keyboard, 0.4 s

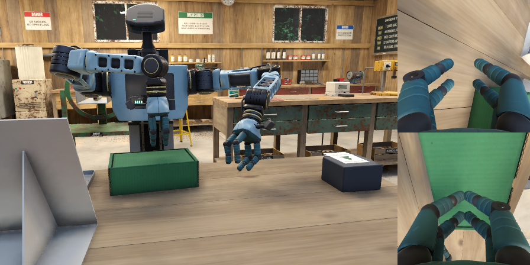R -122 202 892, 3 100 -5, -22 6 97, 0, tips 19 -5 132, 19 8 132, -19 8 131, -19 -5 132. L 113 257 837, -32 78 -54, -73 -57 -38, 29, tips 19 23 131, 19 -23 131, -19 -23 131, -19 23 131. Base. Camera 334, 0 20 98, 100 1 0

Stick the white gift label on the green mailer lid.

R> a19 r13 s58 k4 q1 index 0 -1 -1 middle 0 -1 -1 ring 0 1 -1 L> d78 r9 w42 k4 q15 j5 x1
